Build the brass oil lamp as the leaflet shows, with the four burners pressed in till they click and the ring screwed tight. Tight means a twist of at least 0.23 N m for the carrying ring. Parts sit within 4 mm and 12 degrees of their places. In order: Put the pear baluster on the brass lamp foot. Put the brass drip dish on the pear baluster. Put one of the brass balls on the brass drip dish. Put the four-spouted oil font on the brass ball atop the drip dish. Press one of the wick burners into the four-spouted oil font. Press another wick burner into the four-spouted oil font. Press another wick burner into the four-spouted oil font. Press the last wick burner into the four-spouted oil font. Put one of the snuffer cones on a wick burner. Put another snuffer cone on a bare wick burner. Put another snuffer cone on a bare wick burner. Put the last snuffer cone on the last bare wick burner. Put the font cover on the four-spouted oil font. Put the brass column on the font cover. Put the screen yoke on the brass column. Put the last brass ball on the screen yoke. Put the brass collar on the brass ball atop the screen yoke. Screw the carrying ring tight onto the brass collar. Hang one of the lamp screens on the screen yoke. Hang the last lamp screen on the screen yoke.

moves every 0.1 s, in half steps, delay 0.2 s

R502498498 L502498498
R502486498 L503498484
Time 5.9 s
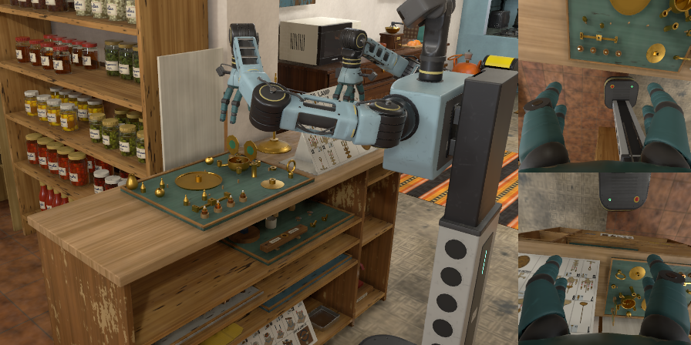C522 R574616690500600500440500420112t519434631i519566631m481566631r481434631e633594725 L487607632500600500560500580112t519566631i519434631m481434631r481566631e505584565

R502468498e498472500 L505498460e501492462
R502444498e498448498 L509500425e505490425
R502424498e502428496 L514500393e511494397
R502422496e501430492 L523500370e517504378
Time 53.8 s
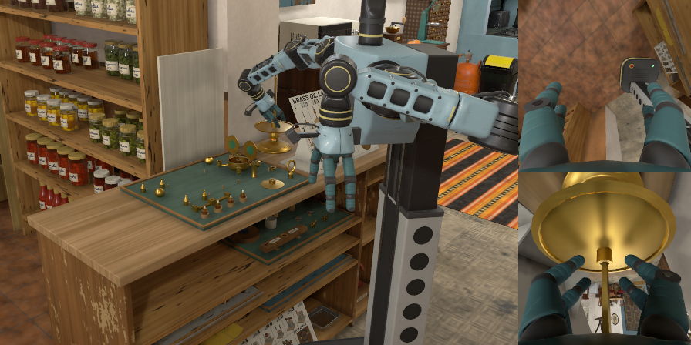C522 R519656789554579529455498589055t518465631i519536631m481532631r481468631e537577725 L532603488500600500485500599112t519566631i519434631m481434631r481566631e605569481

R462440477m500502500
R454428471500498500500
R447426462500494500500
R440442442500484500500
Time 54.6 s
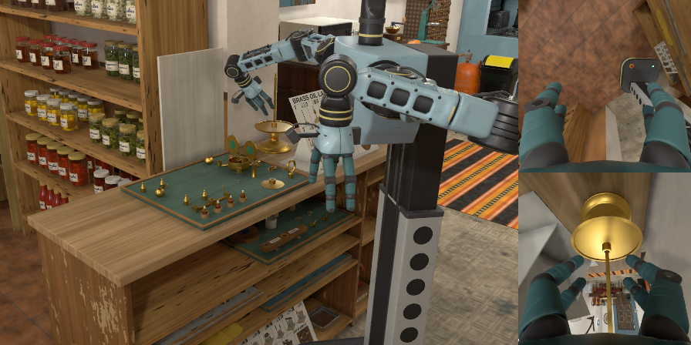C522 R503641775550579536444498583055t518464631i519536631m481536631r481464631e541571726 L532603487500600500485500599112t519566631i519434631m481434631r481566631e605569481

R404536393498450498500
R397538401500450500500
R391538408500450500500
R387538412500452500500
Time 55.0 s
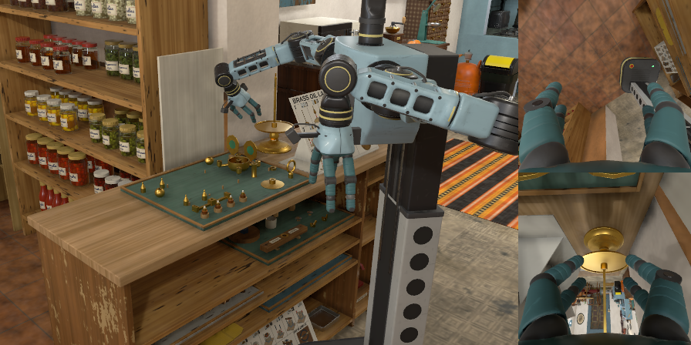C522 R487646758539579547424499565055t518464631i519536631m481536631r481464631e536574725 L532604487500600500485500599112t519566631i519434631m481434631r481566631e605569481

R385540414500452500500e427548463
R389546414500456500500
R394554416502458500500
R410566424502464500500
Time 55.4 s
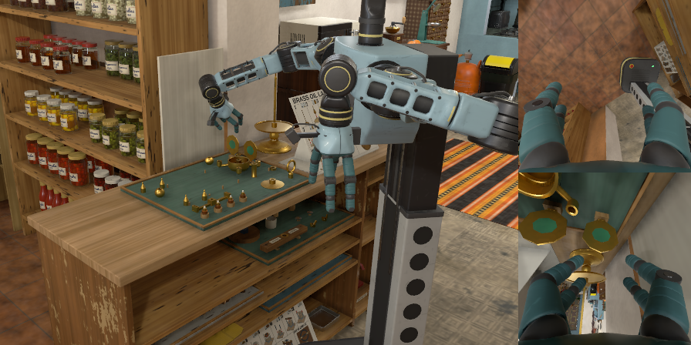C522 R468652745526579556410500543055t518464631i519536631m481536631r481464631e526583719 L532604487500600500485500599112t519566631i519434631m481434631r481566631e605569481

R429574437502470500500
R457570459502478500500
R478556480
R494536494500492502500
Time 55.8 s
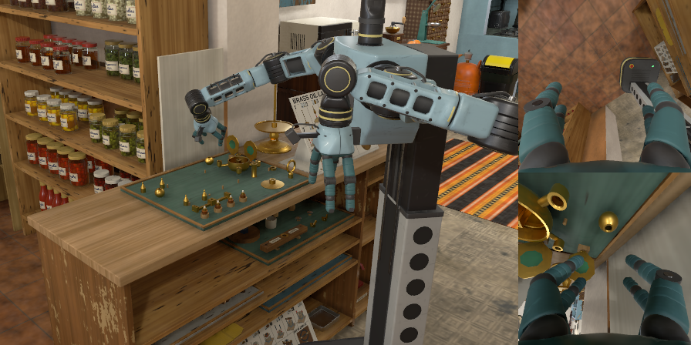C522 R455663734517578560404500526055t518464631i519536631m481536631r481464631e516590711 L532604487500600500485500599112t519566631i519434631m481434631r481566631e605569481

hold
R502506502
hold
hold
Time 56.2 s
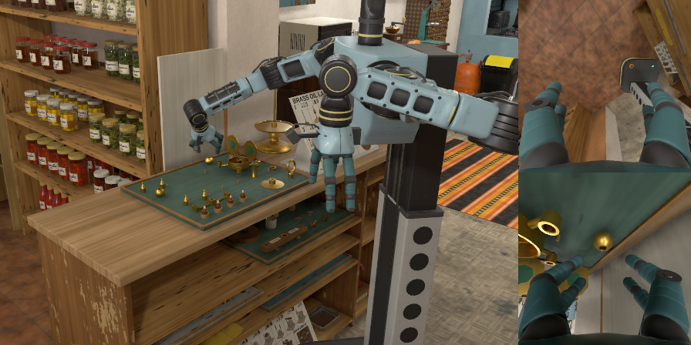C522 R454668733515578561403500523055t518464631i519536631m481536631r481464631e515593709 L532604487500600500485500599112t519566631i519434631m481434631r481566631e605569482

hold
hold
R502500502
R502500504
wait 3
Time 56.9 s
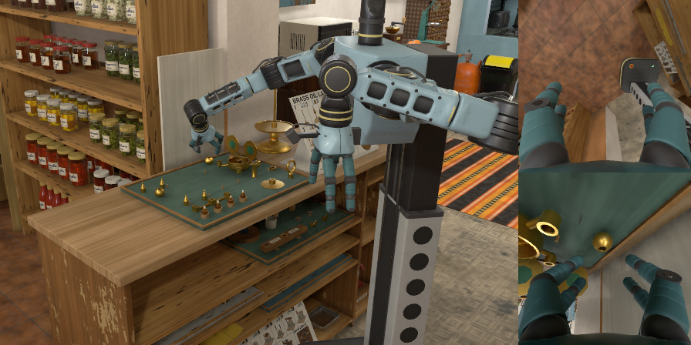C522 R454668734514578561403500523055t518464631i519536631m481536631r481464631e515593709 L532604487500600500485500599112t519566631i519434631m481434631r481566631e605569481

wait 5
R504514502t500505500i500495500m500495500r500505500
R506530504
R509544507t500505500i500495500m500495500r500505500
R507548508502500500500t500501500i500499500m500499500r500501500
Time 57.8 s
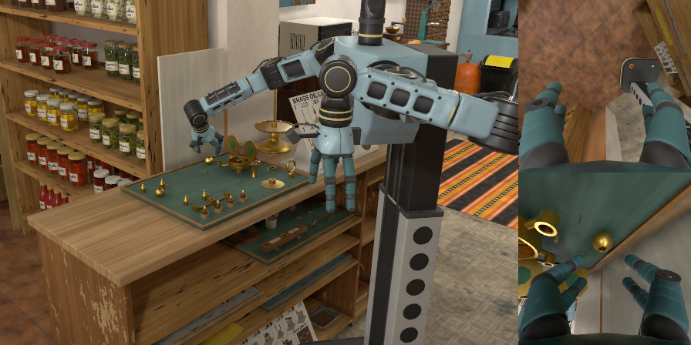C522 R454670734514578561403500523049t518468631i519533631m481533631r481467631e515593709 L532604487500600500485500599112t519566631i519434631m481434631r481566631e605569481

R507540508t500508498i500488498m500488498r500512498
R504530506t500502500i500497500m500497500r500503500
R504516504500500500500t500509498i500487497m500488498r500512498
Rt500498501i500503501m500503501r500497501
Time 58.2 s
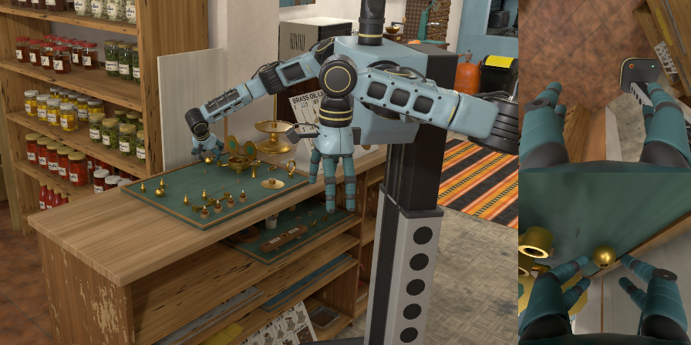C522 R455677735515577562403500523036t518474630i519526631m481525630r481474630e513597706 L532604487500600500485500599112t519566631i519434631m481434631r481566631e605569481

R502502500i500504501
Ri500506501
hold
Ri500501500r500499500
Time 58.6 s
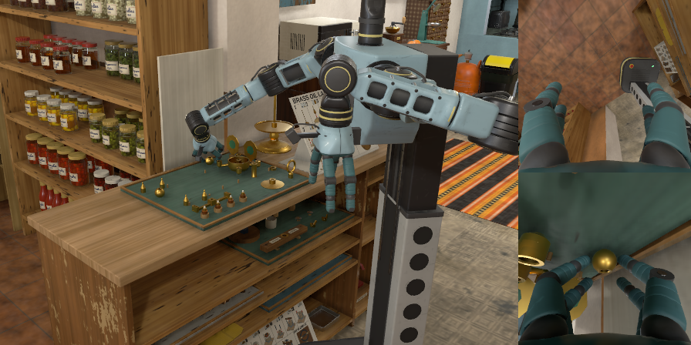C522 R455678736515577561403500523039t518472631i519528631m481527631r481472631e513597706 L532604487500600500485500599112t519566631i519434631m481434631r481566631e605569482

Rt500511500i500489500m500489500r500511500
Rt500505499i500493499m500494499r500507499
Rt500504500i500496500m500496500r500504500
Rm500495500r500505500
Rt500507498i500491498m500492498r500508498
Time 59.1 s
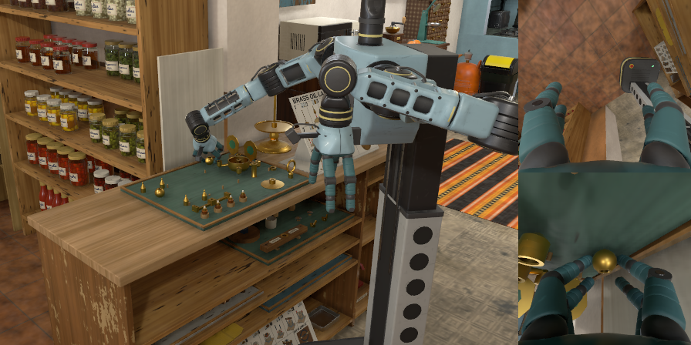C522 R455678736515577561403500523029t518477631i519523631m481522631r481478631e513597706 L532604487500600500485500599112t519566631i519434631m481434631r481566631e605569481

Rt500513496i500482494m500484494r500516494
Rt500516494i500476491m500480492r500520492
Rm500485494r500515494
Rt500516494i500475490m500491496
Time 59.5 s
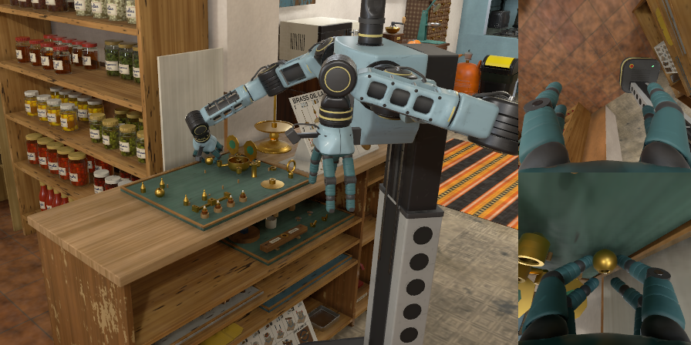C522 R455678736515577561403500523026t518479631i519522631m481514629r481486629e513597706 L532604487500600500485500599112t519566631i519434631m481434631r481566631e605569481

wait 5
R502496500
R502494500
R502488500
R502482500
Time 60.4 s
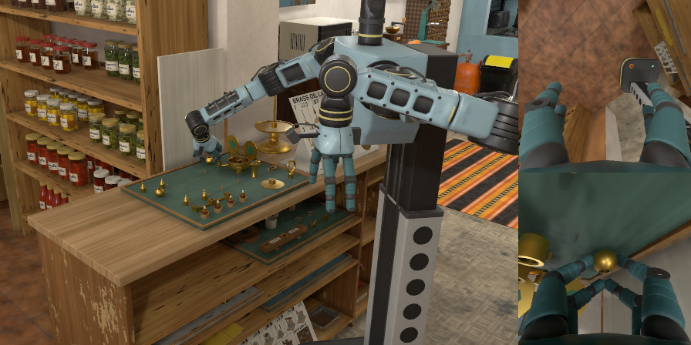C522 R455678736515577562403500523025t518480630i519521631m481506626r481494626e513597706 L532604487500600500485500599112t519566631i519434631m481434631r481566631e605569481

R502474500
R502464500
R502458500
R502454500
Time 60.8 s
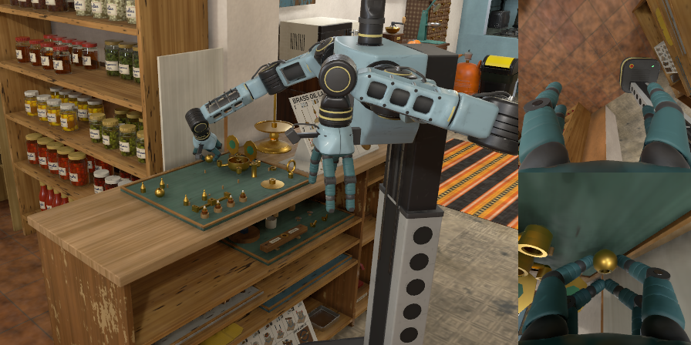C522 R455674736515577562403500523025t518480630i519521631m481506626r481494626e514595707 L532604487500600500485500599112t519566631i519434631m481434631r481566631e605569482

R502458502
R502466500
R502476500
hold
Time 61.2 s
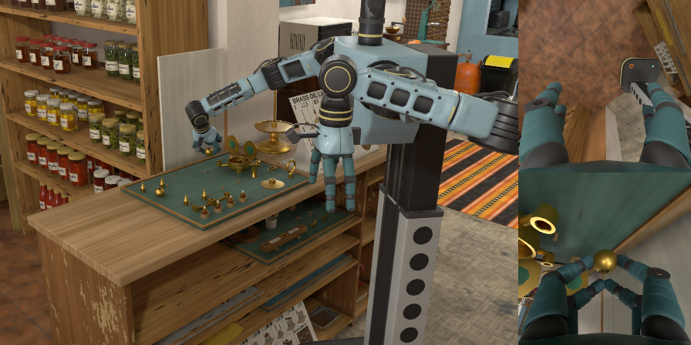C522 R455668736515578561403500523025t518480630i519521631m481506626r481494626e516593710 L532604487500600500485500599112t519566631i519434631m481434631r481566631e605569481

hold
hold
hold
R508476505
R517452513
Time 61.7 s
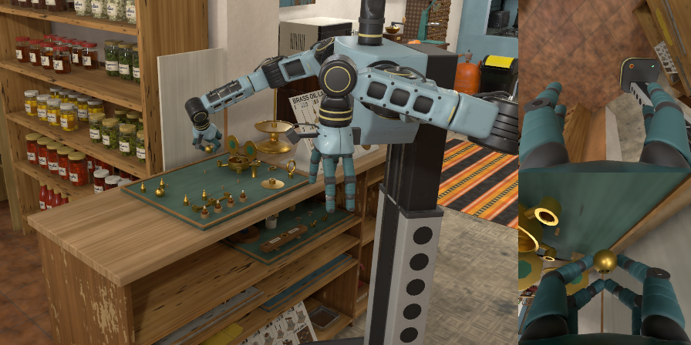C522 R455666736515577561403500523025t518480630i519521631m481506626r481494626e516592711 L532604487500600500485500599112t519566631i519434631m481434631r481566631e605569481

R540424531500506500500
R561408546500512500500
R582402558500520500500
R593404563500528500500
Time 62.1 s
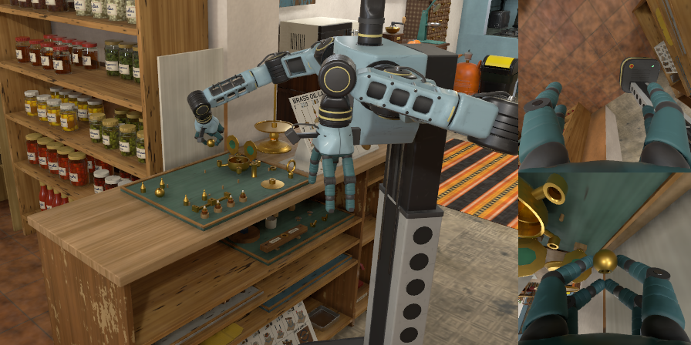C522 R458659738515577561403500524025t518480630i519521631m481506626r481494626e519589714 L532604487500600500485500599112t519566631i519434631m481434631r481566631e605569482

R597404563500538500500
R599404563500544500500
R597400561500546500500
R597398561500544500500
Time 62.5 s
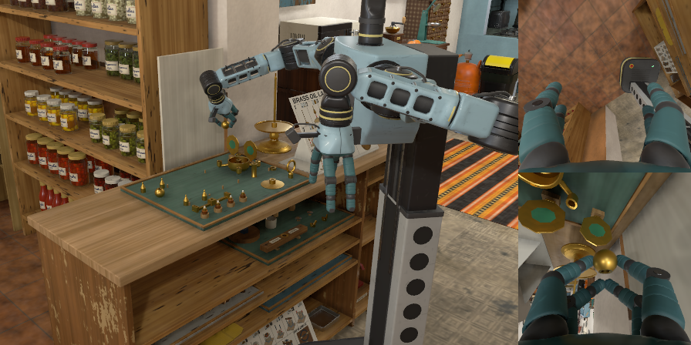C522 R474642749525578558409499542025t518480630i519521631m481506626r481494626e533576723 L532603487500600500485500599112t519566631i519434631m481434631r481566631e605569481

R593398563498542500500
R591398566498540498500
R589398570500536498500e555464508
R589398572500534498500e551472506
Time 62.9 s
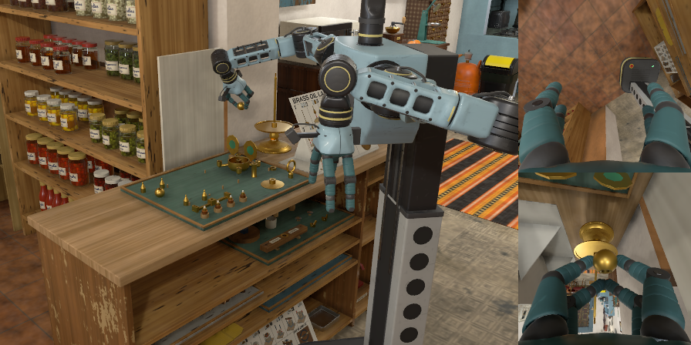C522 R488628758536578551419499559025t518480630i519521631m481506626r481494626e541569726 L532604487500600500485500599112t519566631i519434631m481434631r481566631e605569481

R590402576500532500500
R590404578500532500500
R590410582502532500500
R588414584502532500500
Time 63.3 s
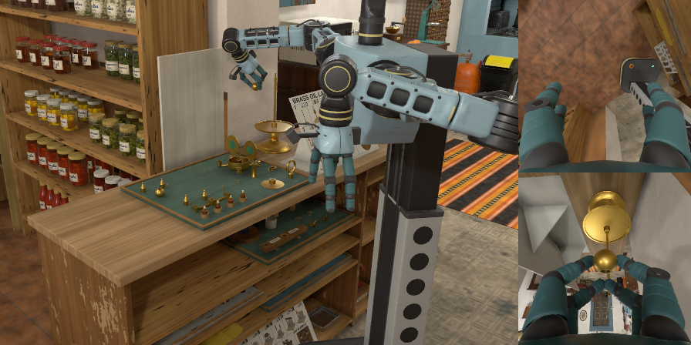C522 R503610771546578542433499574025t518480630i519521631m481506626r481494626e552563727 L532603487500600500485500599112t519566631i519434631m481434631r481566631e605569481

R580428584502532500500
R570446579502530500500t500515495i500475489
R549474561502526498500
R529496540502520498500
